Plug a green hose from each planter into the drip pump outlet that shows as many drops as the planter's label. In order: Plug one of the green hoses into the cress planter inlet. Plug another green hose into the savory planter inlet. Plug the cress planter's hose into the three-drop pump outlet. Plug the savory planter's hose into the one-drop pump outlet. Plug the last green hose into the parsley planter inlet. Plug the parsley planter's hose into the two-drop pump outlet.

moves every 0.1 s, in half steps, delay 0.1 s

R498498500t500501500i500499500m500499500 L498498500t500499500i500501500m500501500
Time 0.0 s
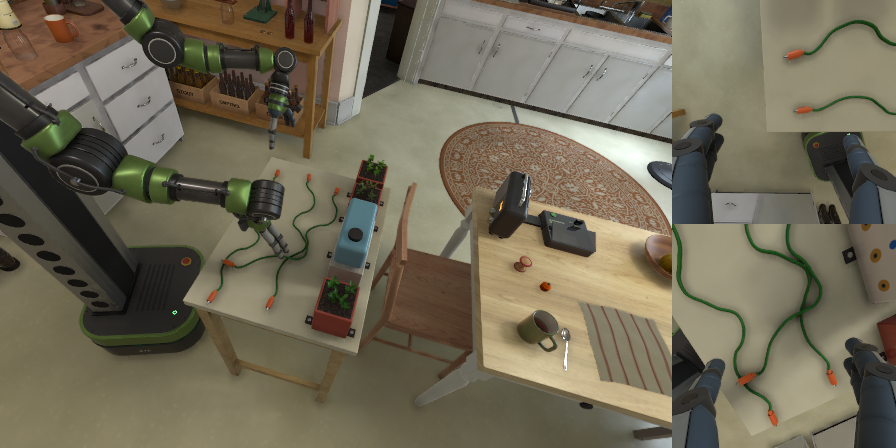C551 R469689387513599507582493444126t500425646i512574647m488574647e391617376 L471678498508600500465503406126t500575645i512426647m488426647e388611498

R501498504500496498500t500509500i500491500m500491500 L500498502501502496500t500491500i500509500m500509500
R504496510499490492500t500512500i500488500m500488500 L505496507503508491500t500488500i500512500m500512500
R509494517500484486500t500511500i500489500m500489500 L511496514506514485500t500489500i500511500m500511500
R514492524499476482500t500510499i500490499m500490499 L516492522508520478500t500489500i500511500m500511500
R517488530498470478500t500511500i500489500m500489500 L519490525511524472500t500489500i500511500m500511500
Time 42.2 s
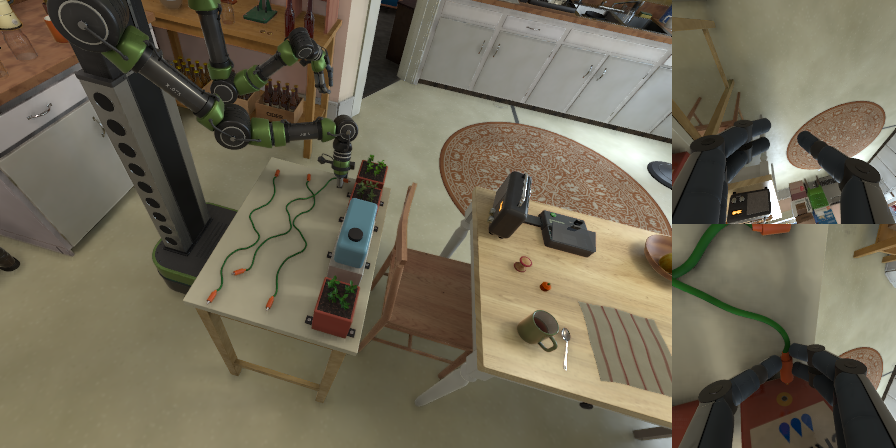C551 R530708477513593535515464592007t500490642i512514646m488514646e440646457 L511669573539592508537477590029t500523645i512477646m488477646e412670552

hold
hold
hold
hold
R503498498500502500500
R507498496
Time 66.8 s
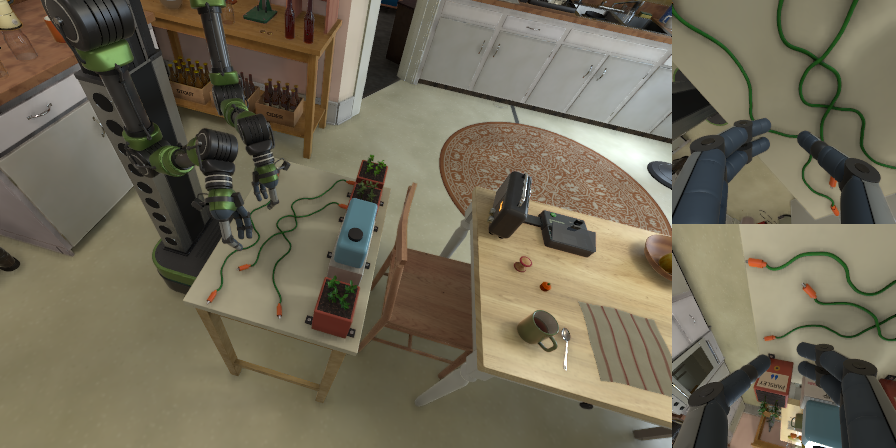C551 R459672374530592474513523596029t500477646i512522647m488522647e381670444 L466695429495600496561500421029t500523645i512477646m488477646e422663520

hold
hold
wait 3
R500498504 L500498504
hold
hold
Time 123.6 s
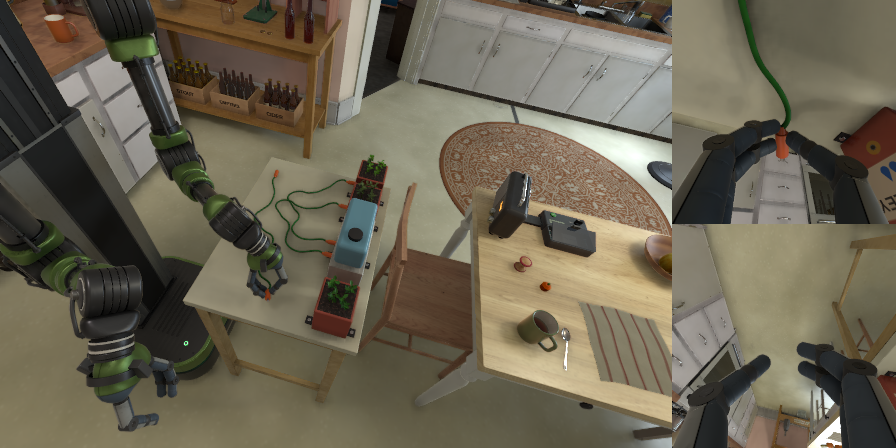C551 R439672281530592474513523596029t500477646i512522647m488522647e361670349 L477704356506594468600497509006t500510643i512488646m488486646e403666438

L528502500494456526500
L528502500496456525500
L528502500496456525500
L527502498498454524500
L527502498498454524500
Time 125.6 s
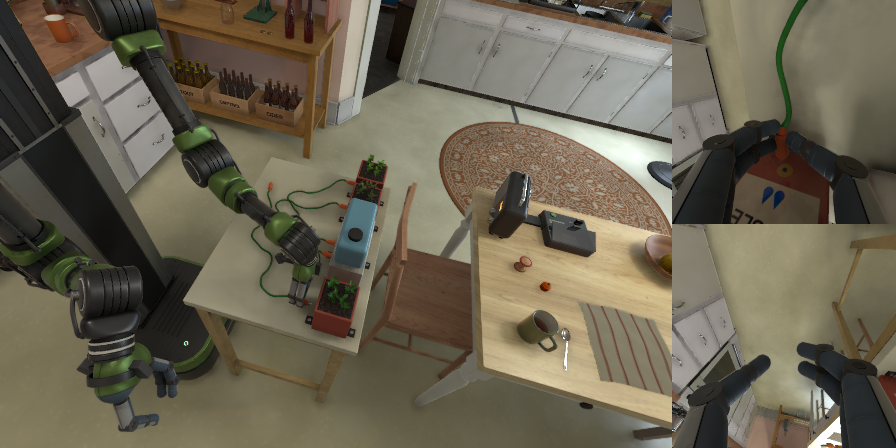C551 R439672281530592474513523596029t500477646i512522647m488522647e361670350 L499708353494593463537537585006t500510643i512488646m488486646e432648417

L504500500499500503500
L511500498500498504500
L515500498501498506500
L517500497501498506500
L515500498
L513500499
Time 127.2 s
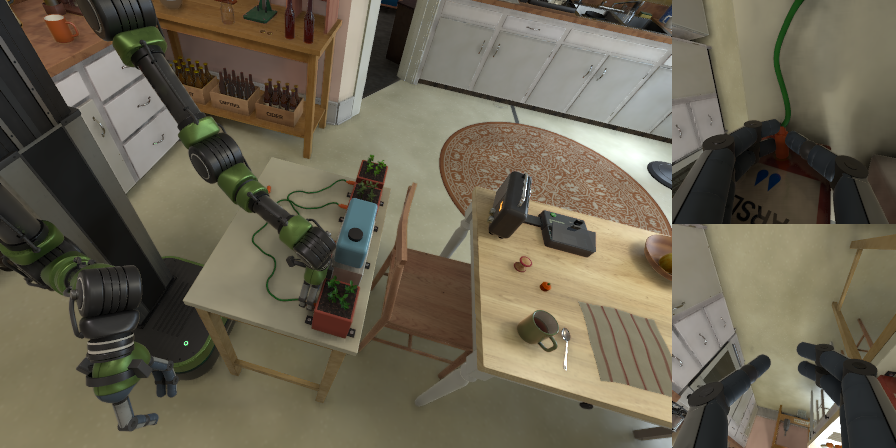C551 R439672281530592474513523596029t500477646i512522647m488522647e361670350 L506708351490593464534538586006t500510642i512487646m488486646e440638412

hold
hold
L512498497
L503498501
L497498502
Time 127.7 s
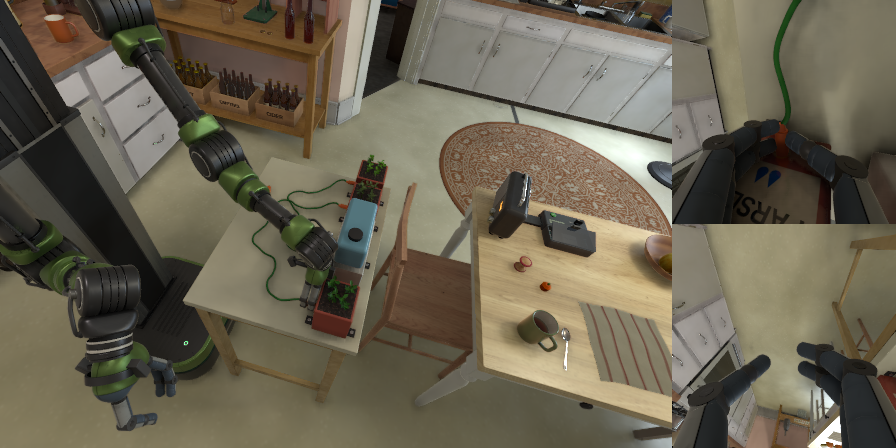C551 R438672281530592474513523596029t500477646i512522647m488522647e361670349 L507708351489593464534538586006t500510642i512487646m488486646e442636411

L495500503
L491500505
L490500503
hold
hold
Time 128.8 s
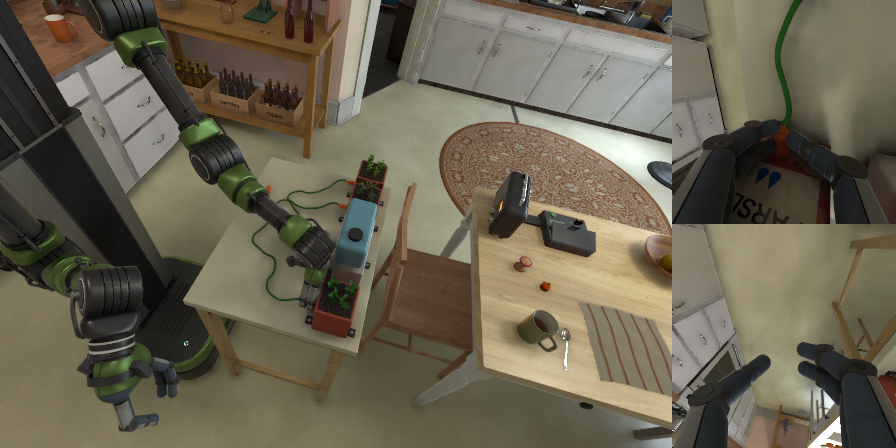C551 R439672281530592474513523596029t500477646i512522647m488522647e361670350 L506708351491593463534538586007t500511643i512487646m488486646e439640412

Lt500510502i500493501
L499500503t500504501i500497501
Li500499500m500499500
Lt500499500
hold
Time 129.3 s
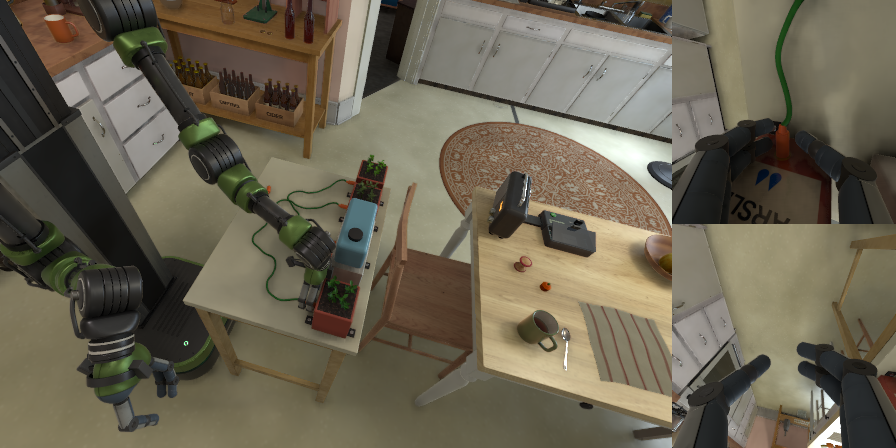C551 R439672281530592474513523596029t500477646i512522647m488522647e361670350 L506708351491593463534538586023t500521646i512481647m488481647e439639412

R499498514500498500500 L499490505
R501500534499492503500 L497480511
R504502560499484505500 L491464521501500497500
R508504586497476511500 L481448532501500495500
R509506608498468513500 L472436551506500490500
R511506623498460513500 L461432573509498483500
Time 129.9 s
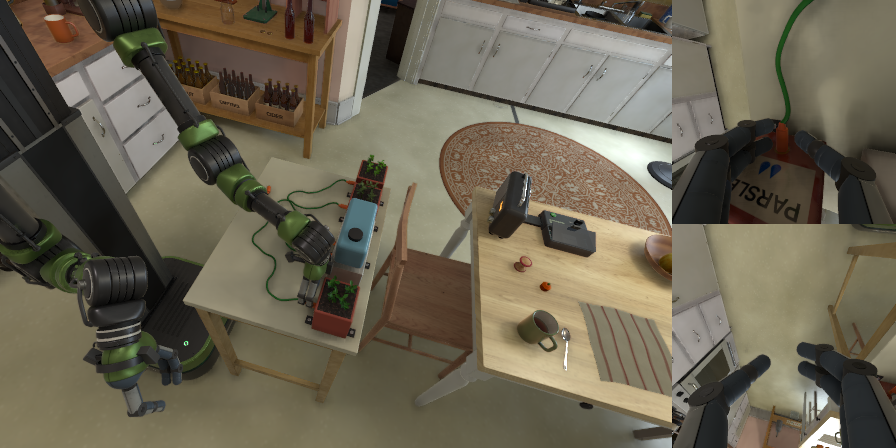C551 R440672288529592476505524597029t500477646i512522647m488522647e358670351 L505704353492593464535537586023t500520646i512481646m488481647e437643415

R510508630498454513500 L455434595511498475500t500503500i500497500m500497500
R510510630497450511500 L456438613513496470500
R511510627499450510500 L459444625514496469500i500497500
R510512621500448507500 L466448633514496469500
R511512619501448506500 L472454636514496469500
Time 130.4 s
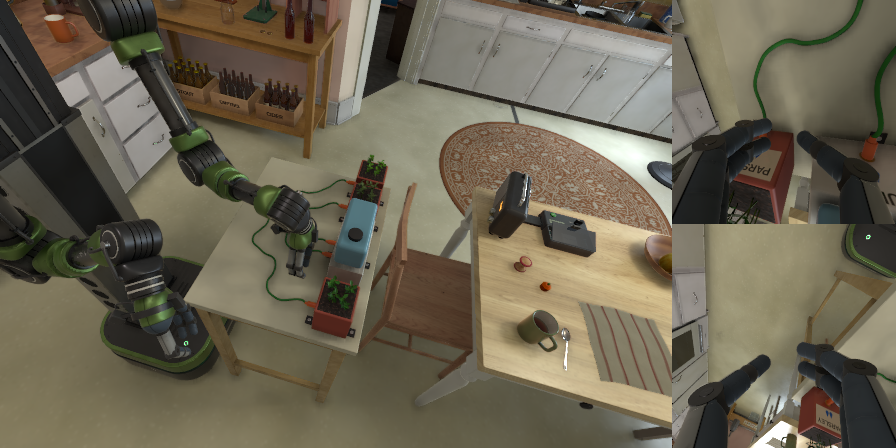C551 R442674313527594482475525593029t500477646i512522647m488522647e349669352 L498692371507595470538525589028t500523646i512478647m488478647e423657426

R509514615500448504500 L479458639515496470500
R509514612499448505500 L481462640516498475500
R508516611499446505500 L484464641516498479500
R509516608499448505500 L487466641516498484500
R509516608500448507500 L491468641516498488500
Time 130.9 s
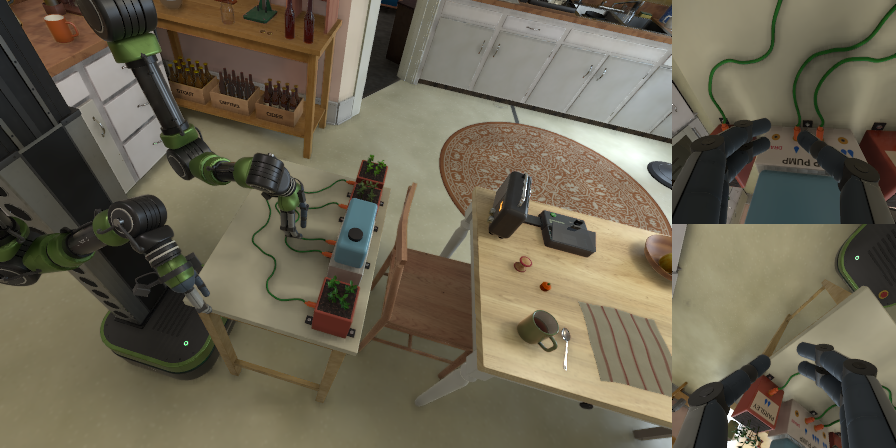C551 R444677335528596491443524578029t500477646i512522647m488522647e342668350 L494683398526594479540509591029t500523646i512477647m488478647e410665440

R509518608498448508500 L491470641517500493500
R511518607499448510500 L493474640518500494500
R511520607498448513500 L494474642519500496500
R511522607499450514500 L494476642519498496500
R510524610500450516500 L496476641519498496500
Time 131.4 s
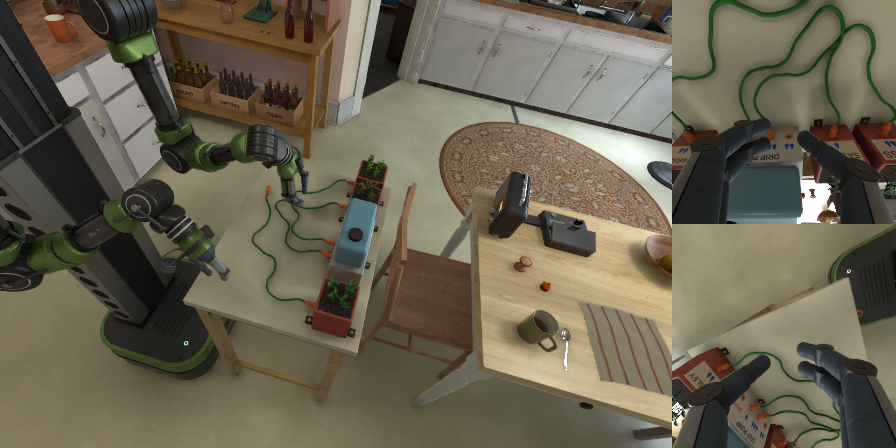C551 R447681357524597498418521553029t500477646i512522647m488522647e344669347 L493678426531594490540497592029t500523646i512477647m488478647e402668450

R511528611501452518500 L496480641519498496500
R511530616500452521500 L496480641518498494500
R513534619501452522500 L494484642518498494500
R513538619502454520500 L493484636517498493500
R511542616504458519500 L491488628514498492500
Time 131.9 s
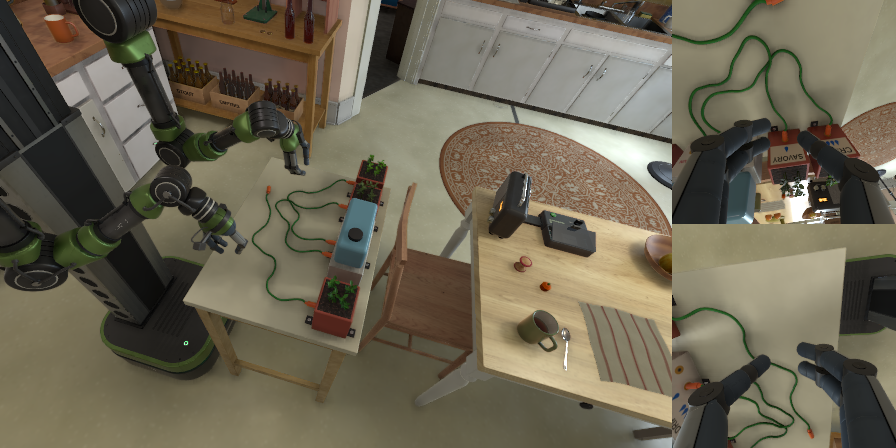C551 R449687379511599504403510522029t500477646i512522647m488522647e355670349 L493674455534594501539485591029t500523646i512477647m488478647e396669455

R509540603504468514500 L489490610511498491500
R506536587503478510500 L490494591
R504526563 L491496565
R500516537503494501500 L494498538
L496498516502500499500
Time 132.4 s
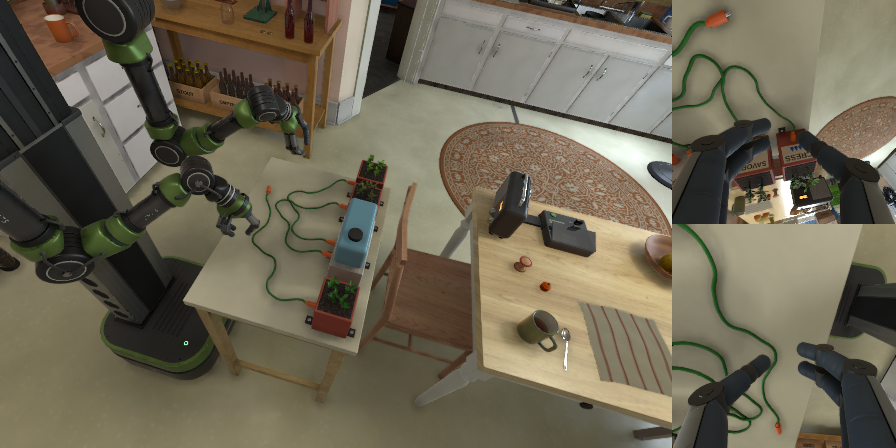C551 R451694399500600506400500501029t500477646i512522647m488522647e364670354 L492672476538592507537478590029t500523646i512477647m488478647e391670457

hold
hold
hold
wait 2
R498500497 L498498497
hold
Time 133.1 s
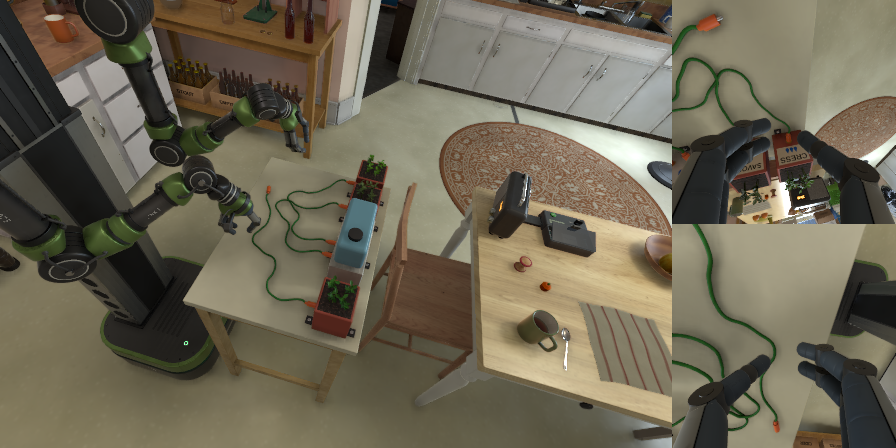C551 R451696401500600507400500500029t500477646i512522647m488522647e365670354 L492672478538592508537477590029t500523646i512477647m488478647e390670458

hold
hold
hold
B500503500
B499511500
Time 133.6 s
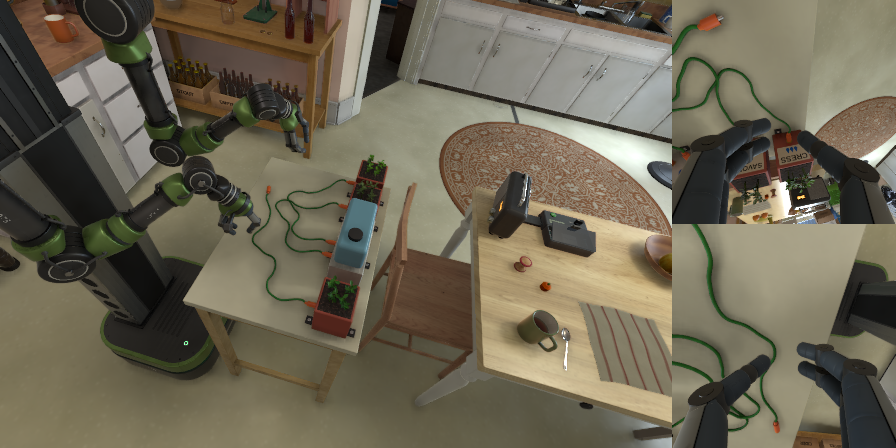C551 R451696401500600507400500500029t500477646i512522647m488522647e364670355 L492672478538592508537477590029t500523646i512477647m488478647e390670458

B498522500
B498534500
B497545500
B496553500
B496558500
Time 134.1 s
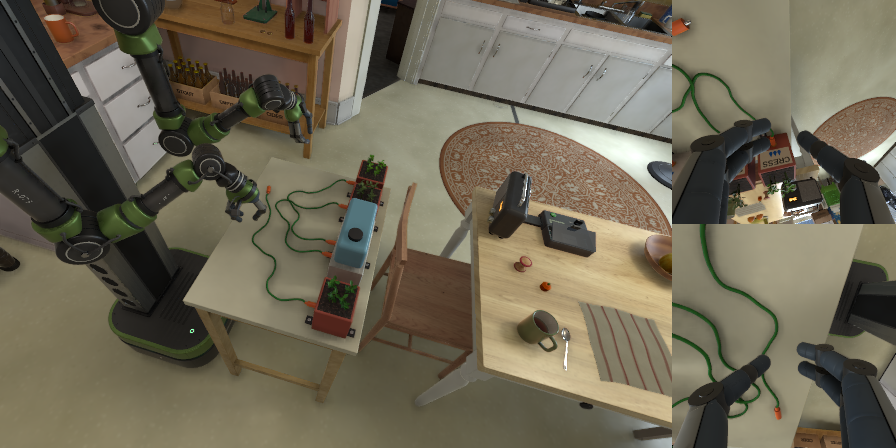C551 R454696416500600507400500500029t500477646i512522647m488522647e367670368 L495672494538592508537477590029t500523646i512477647m488478647e393670471

B496560500
B496560500
B496558500
B496553500
B497546500
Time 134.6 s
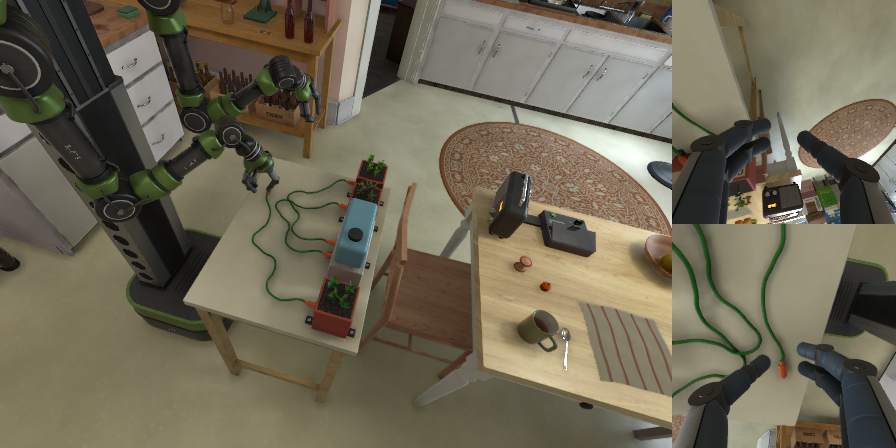C551 R460696449500600507400500500029t500477646i512522647m488522647e373670399 L501672526538592507537477590029t500523646i512477647m488478647e399670502

B498537500
L496496493 B498527500
B499515500
hold
R497498495
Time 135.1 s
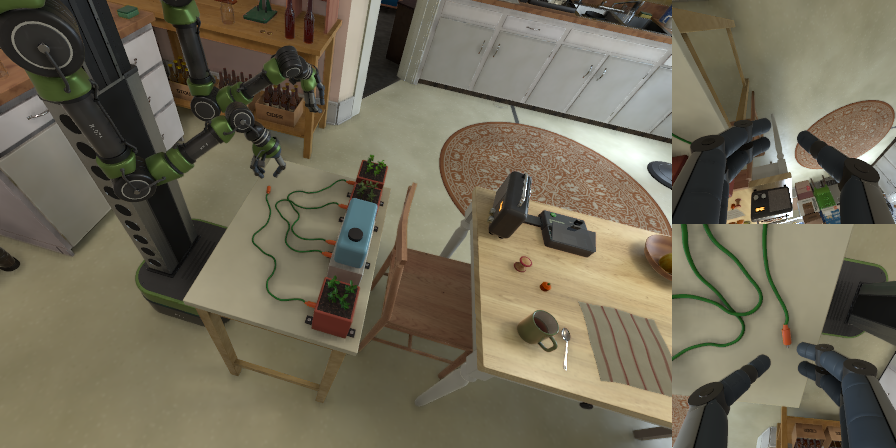C551 R463696464500600506400500500029t500477646i512522647m488522647e376670417 L504672541538592507537477590029t500523646i512477647m488478647e402670520

hold
hold
hold
hold
hold
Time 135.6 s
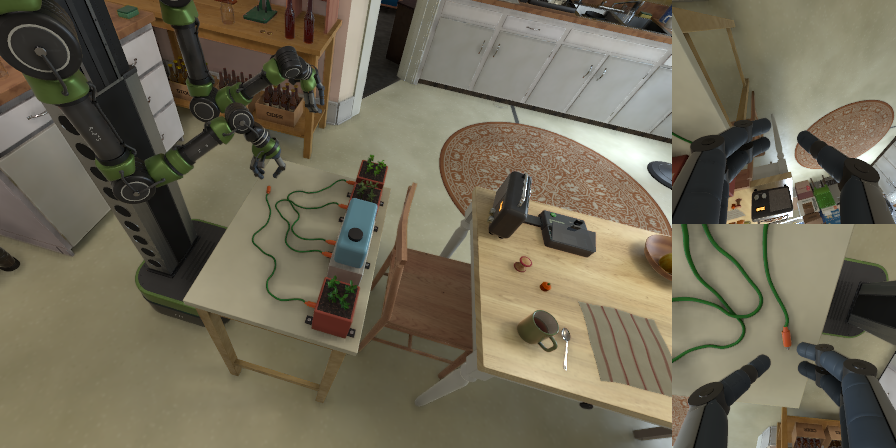C551 R463696463500600507400500500029t500477646i512522647m488522647e376670417 L503672541538592508537477590029t500523646i512477647m488478647e402670520

hold
hold
R496516498499498503500
R496536498498498504500
R495560496495496507500
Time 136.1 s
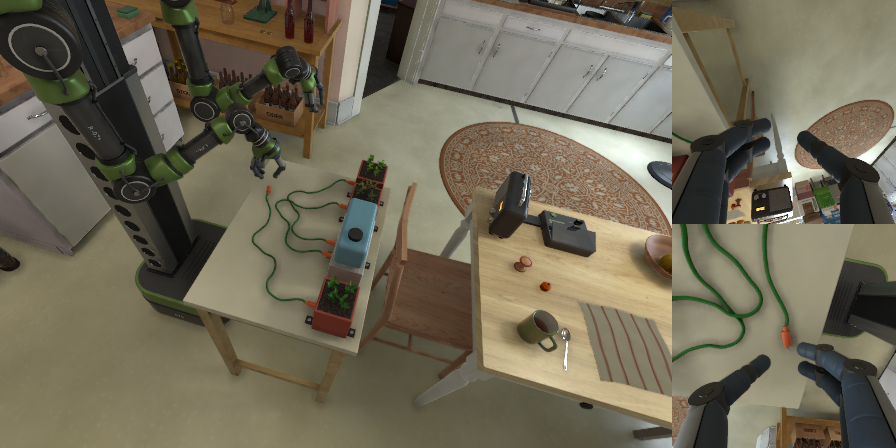C551 R463697463499600507400499500029t500477646i512522647m488522647e376670417 L503672540538592508537477590029t500523646i512477647m488478647e402670520

R495574496496496509500
R494578494496496509500
R494574494498496508500
R495562496
R496546498
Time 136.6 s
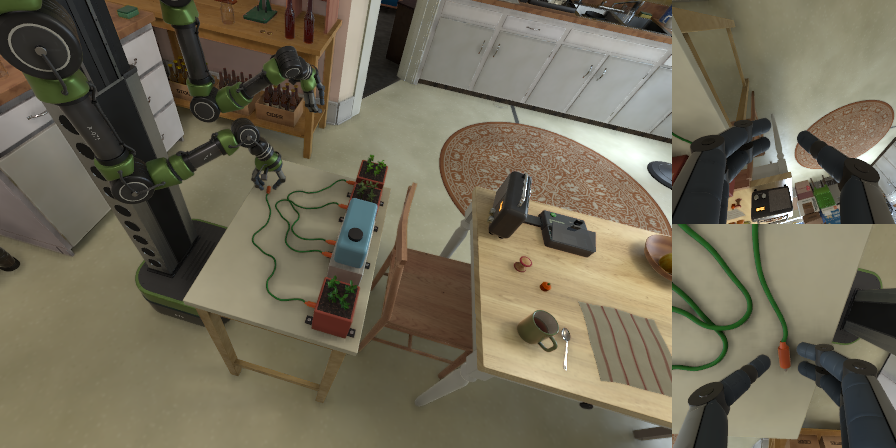C551 R462711462493600504400493497029t500477646i512522647m488522647e376670416 L503672540538592508537477590029t500523646i512477647m488478647e402670520

R497528499
hold
hold
Rt500503500i500496500m500496500
Rt500505499i500496499m500496499
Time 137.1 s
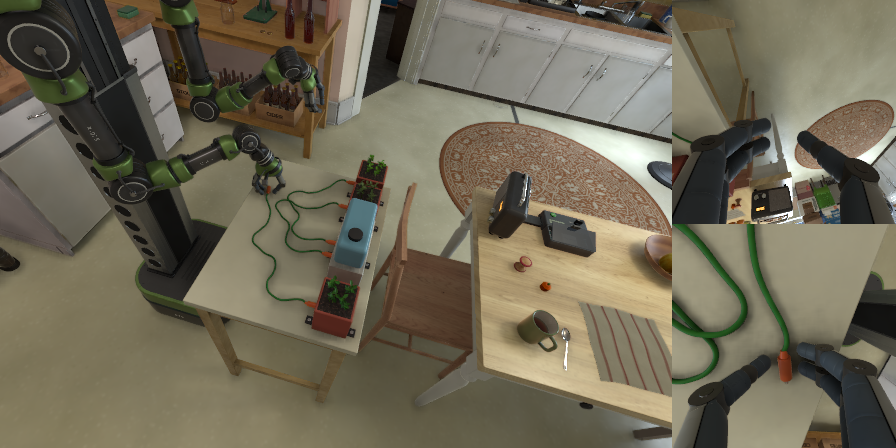C551 R462715462493600504400493497028t500477645i512522647m488522647e375670416 L503672540538592508537477590029t500523646i512477647m488478647e402670520

Rt500512496i500491497m500491497
Rt500519492i500486495m500486495
Rt500514495i500489497m500489497
R499502498t500492504i500505503m500504503
R500504500t500495503i500502501m500502501
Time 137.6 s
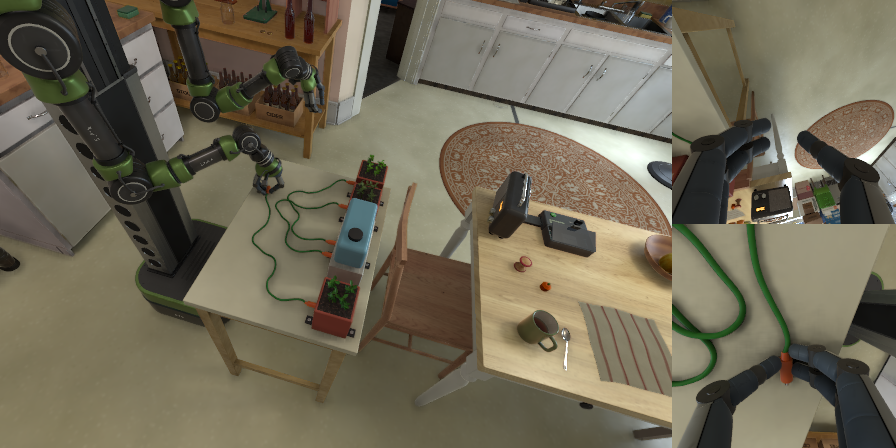C551 R462716462493600504400493497010t500488642i512514645m488515645e375670416 L503672540538592508537477590029t500523646i512477647m488478647e402670520

Rt500506498i500493498m500493498
Rt500517492i500484494m500484494
R497506499t500519490i500483493m500483493
R497504499t500518491m500483493
hold
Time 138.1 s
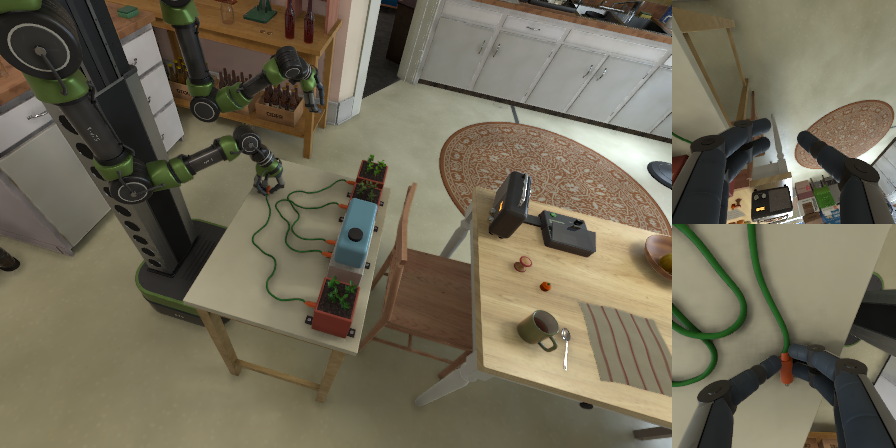C551 R462716462493600504400493497007t500489642i512513645m488514645e375670416 L503672540538592508537477590029t500523646i512477647m488478647e402670520

hold
R499484498
R500466496499502498500
R505444493501512495500
R509432488503522489500
R513430483505532485500
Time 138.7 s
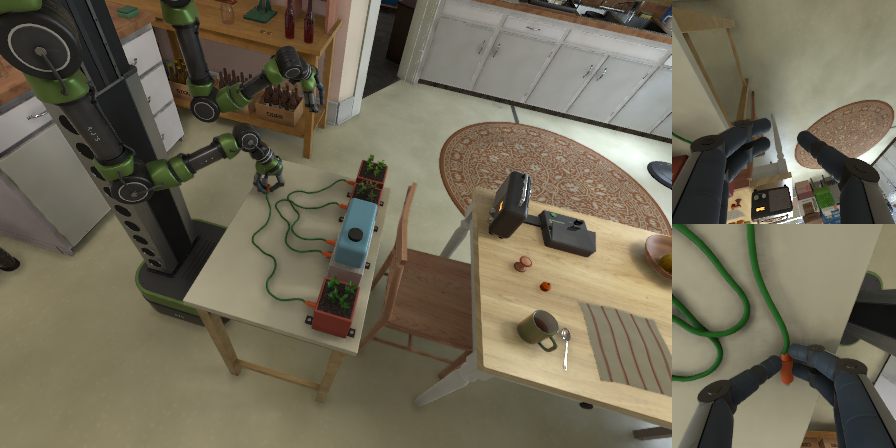C551 R463711461494600504400494500007t500490642i512513645m488514646e375670416 L504672540538592508537477590029t500523646i512477647m488478647e402670520

R519434477506538483500
R523440473507542480500
R526448469509544479500
R529456467510546478500
R531460466510546478500
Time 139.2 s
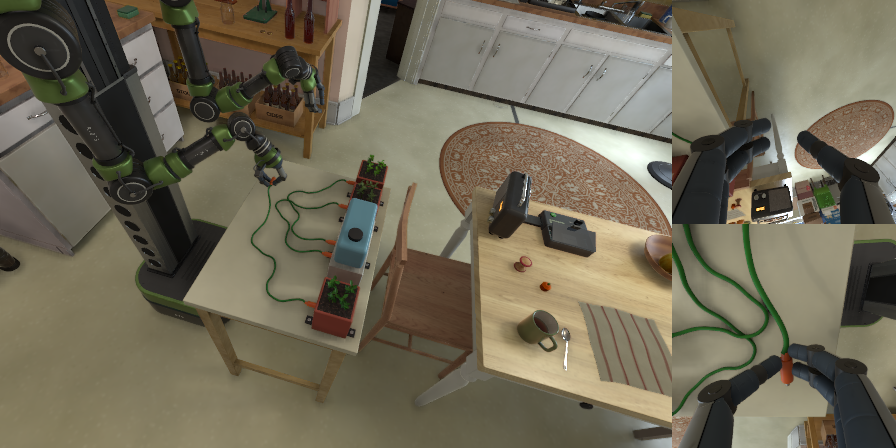C551 R467700457507599508403505523007t500490642i512513645m488514646e375670415 L503672540538592508537477590029t500523646i512477647m488478647e402670520

R533466465511546480500
R535472464512546481500
R535478461512548484500
R538480462511548487500
R540484461512550489500
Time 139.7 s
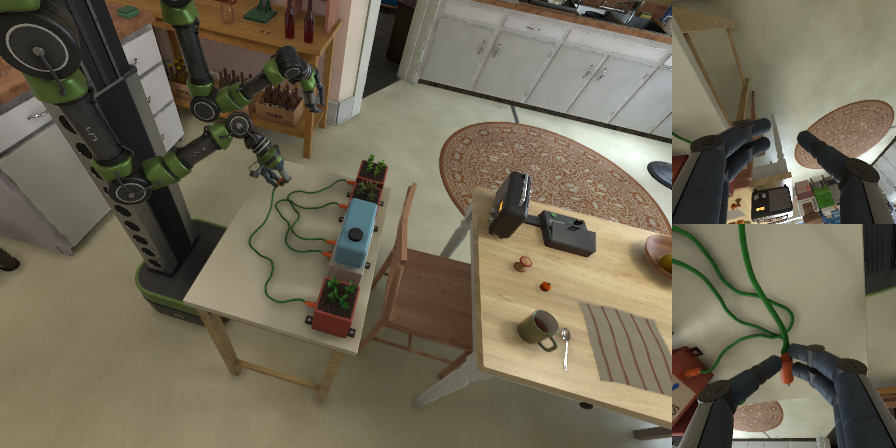C551 R474693451523597511416514553007t500490642i512513645m488514646e375670415 L503672540538592508537477590029t500523646i512477647m488478647e402670520

R542488460512550493500
R541492458511550496500
R542494460512550500500
R542498460512550505500
R543500459511550507500
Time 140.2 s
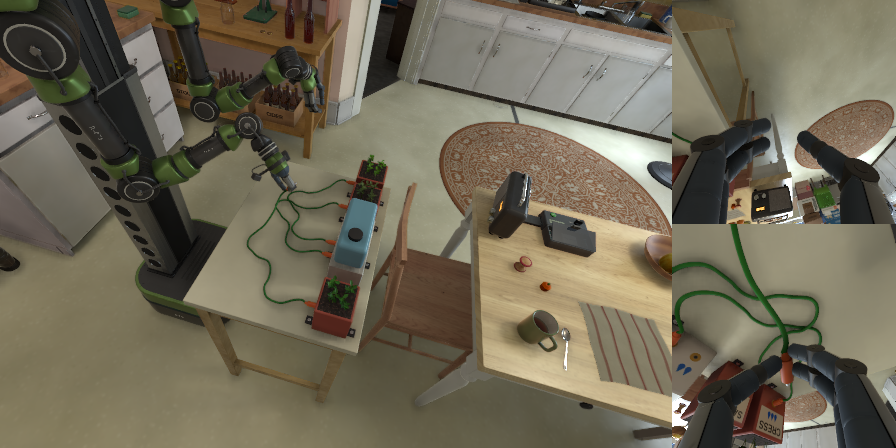C551 R484691442531595510442511581007t500490642i512513645m488514646e383669418 L503672540538592508537477590029t500523646i512477647m488478647e402670520

R543504459511548512500
R543508459511548515500
R544510461510546517500
R544512461510546517500
R544514461509546520500
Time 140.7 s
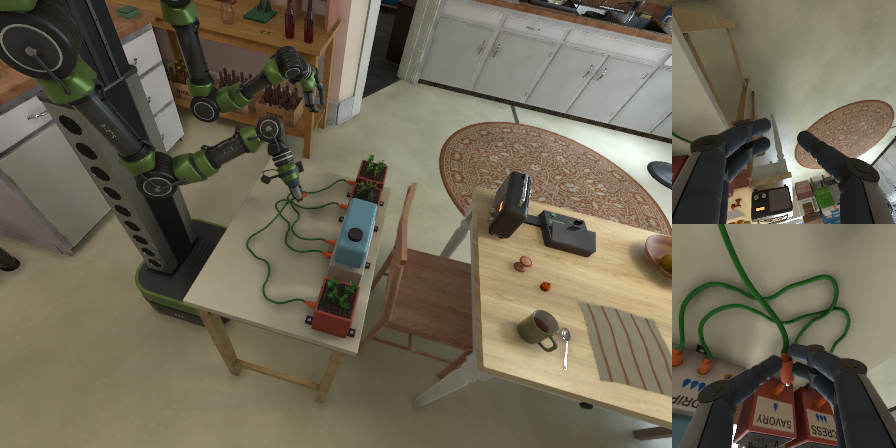C551 R492693435527596508468501595007t500490642i512513645m488515646e394667421 L503672540538592508537477590029t500523646i512477647m488478647e402670520

R544518461510546522500
R546522460509546523500
R548526459509546523500
R551532457508546521500
R554538457508544518500
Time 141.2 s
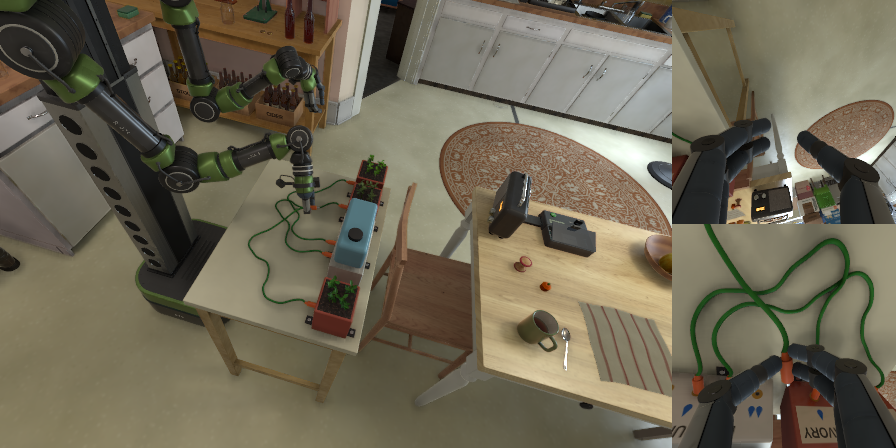C551 R501697427514599508500492600007t500490642i512513645m488515646e411660422 L503672540538592508537477590029t500523646i512477647m488478647e402670520

R555544459506534515500
R554546462503524510500
R549540469
R543532478501506502500
R527518487
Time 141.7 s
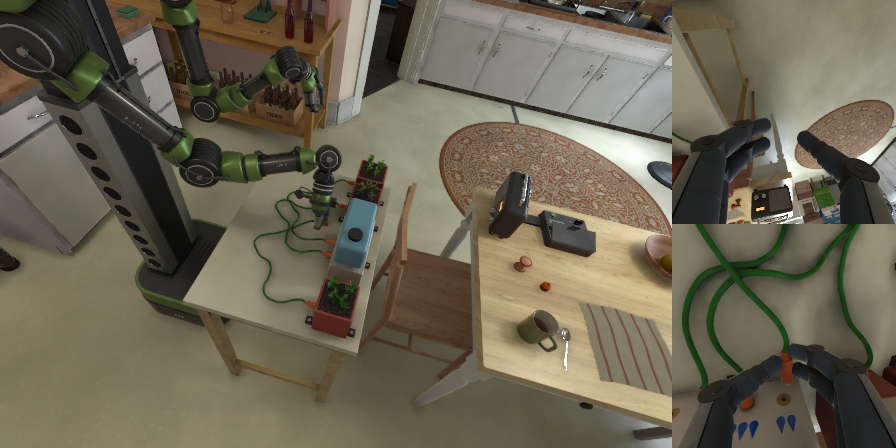C551 R512705420506599509523490597007t500490642i512513645m488515646e427651421 L504672540538592508537477590029t500523646i512477647m488478647e402670520

hold
hold
R499500498
hold
hold
R502498496
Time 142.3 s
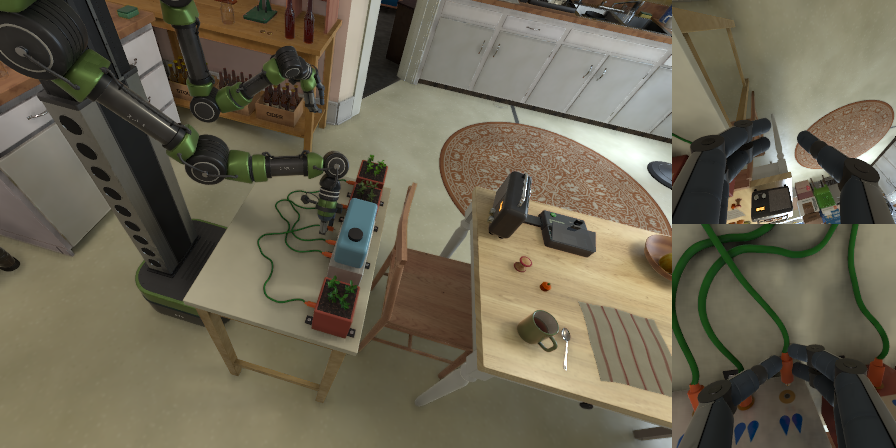C551 R516708418506599509524490597007t500490642i512513645m488515646e431648420 L503672540538592508537477590029t500523646i512477647m488478647e402670520

R509498495
R512498493
R514498492
R513498495
R511498496
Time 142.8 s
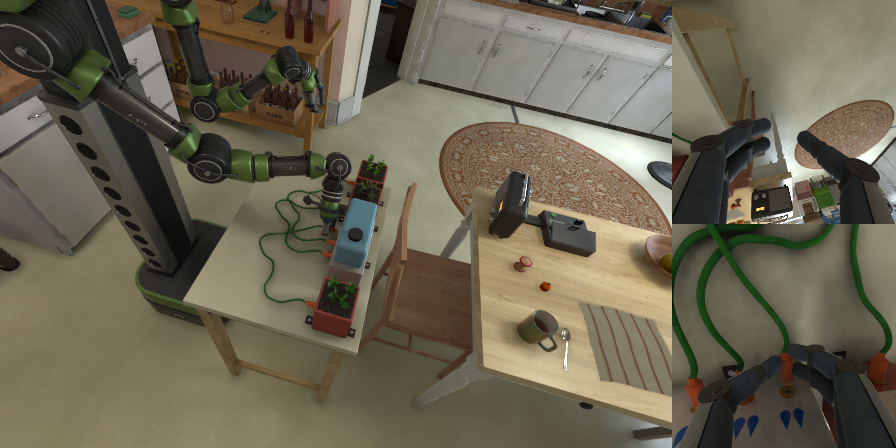C551 R518708417506599509524490597007t500490642i512513645m488515646e432646420 L503672540538592508537477590029t500523646i512477647m488478647e402670520

R509498495
R509498495
R511498496
R513498495
R515498494
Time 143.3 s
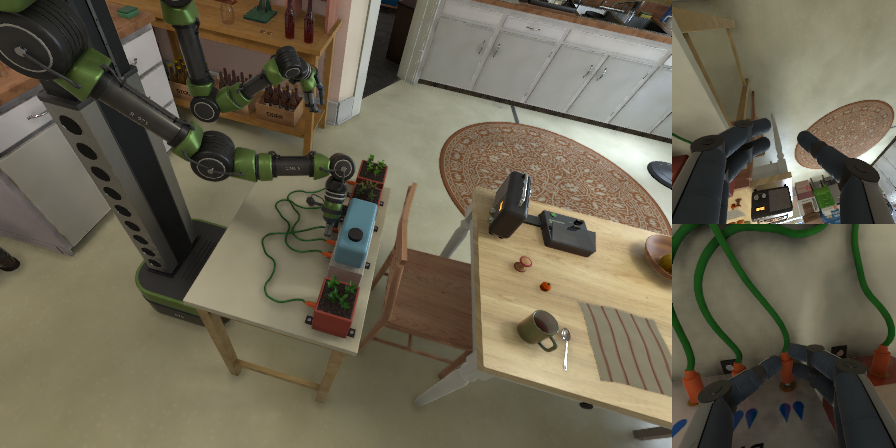C551 R520708417506599509524490597007t500490642i512513645m488515646e435644420 L503672540538592508537477590029t500523646i512477647m488478647e402670520

R518498494
R518498494
R519498493
R519498493
R521498492
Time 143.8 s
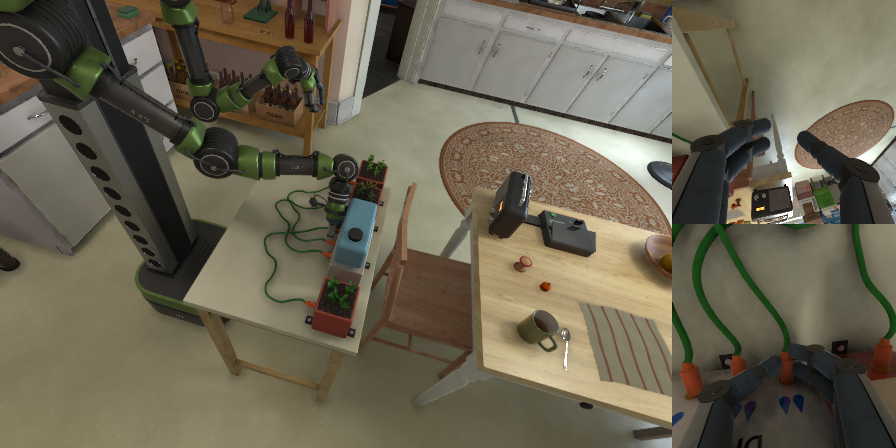C551 R522708416505599509524490597007t500490642i512513645m488515646e438641420 L503672540538592508537477590029t500523646i512477647m488478647e402670520

hold
hold
R508500498
R500500500
R496500500
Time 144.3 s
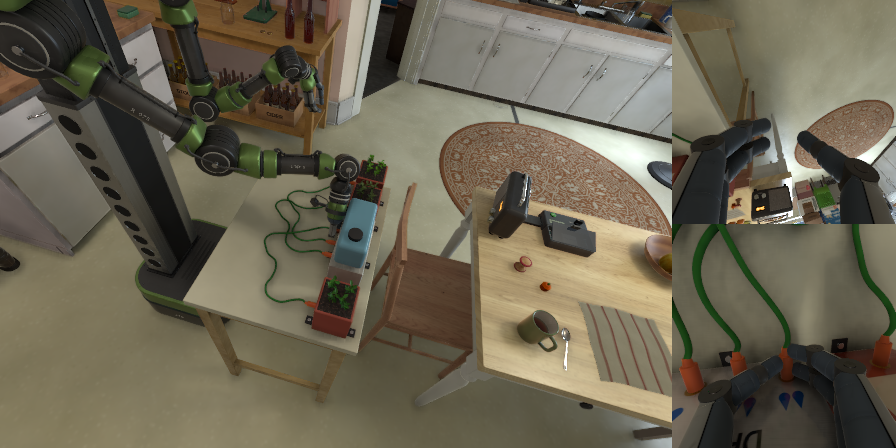C551 R523708416505599509524490597006t500491641i512512645m488514646e440639419 L503672541538592507537477590029t500523646i512477647m488478647e402670520

R491500501
R488500503
R488500503
R488500503
hold
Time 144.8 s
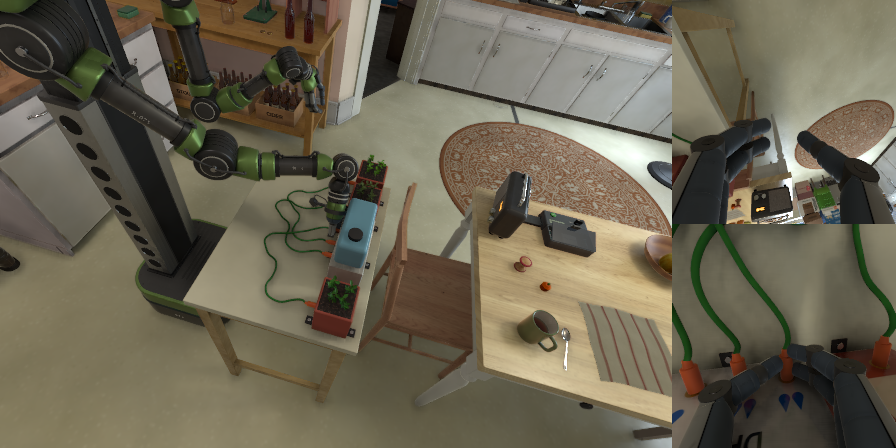C551 R523708416507599509524489597005t500491641i512512645m488514646e437642420 L504672540538592508537477590029t500523646i512477647m488478647e402670520

R489500502500500500500
hold
hold
hold
R496500500
R497500499t500515493i500486494
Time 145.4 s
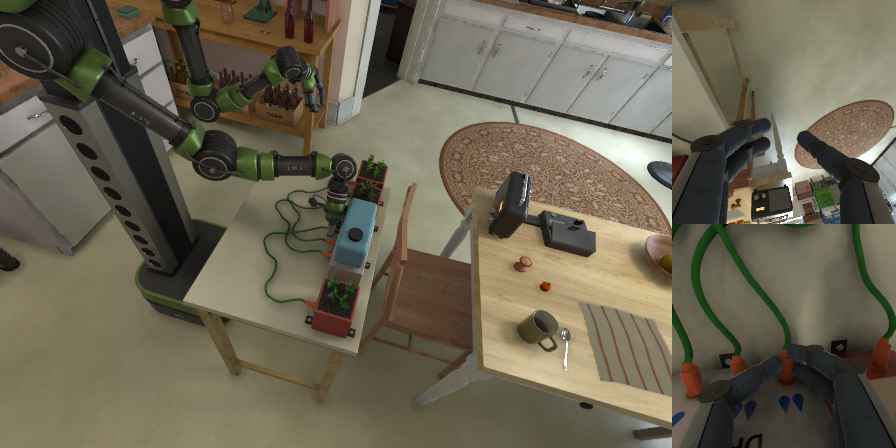C551 R522708416507599509524489597005t500491641i512512645m488514646e436643420 L504672540538592508537477590029t500523646i512477647m488478647e402670520

Rt500510496i500491496m500488495
Rt500498502i500500499m500497499
Rt500491504i500506502m500504501
Rt500489504i500508502m500505501
Rt500490503m500505501
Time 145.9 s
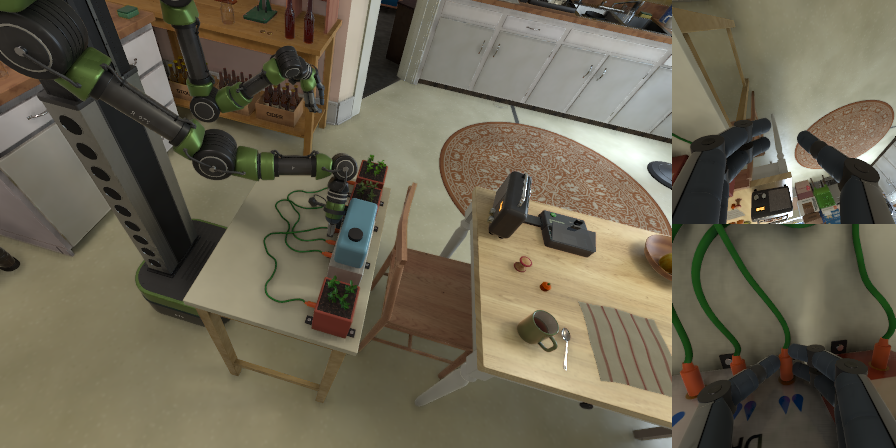C551 R522708416507599509524490597013t500485644i512514645m488516646e437643420 L503672540538592508537477590029t500523646i512477647m488478647e402670520

R497496499t500495501i500503501m500503501
R495484499t500499500m500501500
R490470499t500501500
R478450501499498494500m500499500
R461436504497494488500
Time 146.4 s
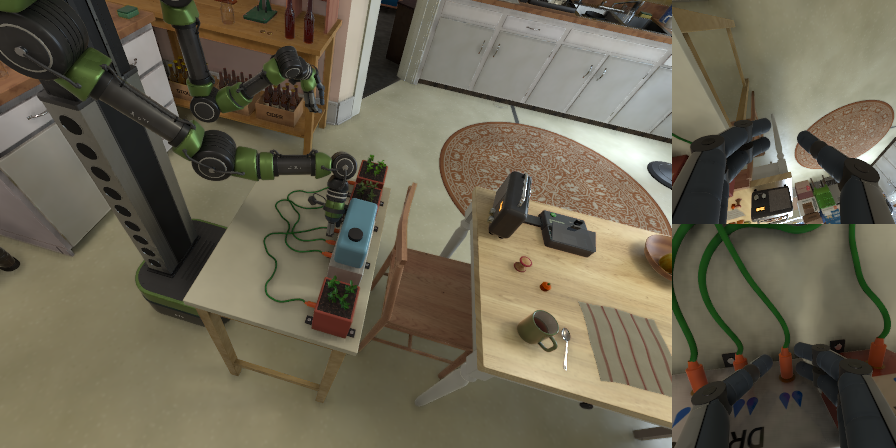C551 R521704416507599509523490597023t500479646i512519647m488519647e435644420 L504672540538592508537477590029t500523646i512477647m488478647e402670520

R433424508494490478500
R409416511492486470500t500497500i500504500m500504500
R390414510488482463500t500492500i500508500m500508500
R382416508487482461500m500508500
R383428501486482464500
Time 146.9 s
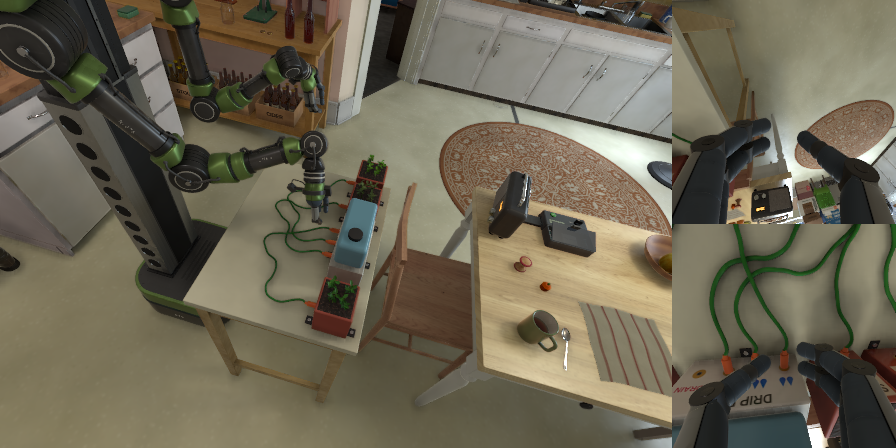C551 R508691418524597505514491599032t500475646i512524647m488524647e418657420 L503672540538592508537477590029t500523646i512477647m488478647e402670520

R392442497489486469500
R407460496491490477500
R426476496494494485500
R452488497
R474494499
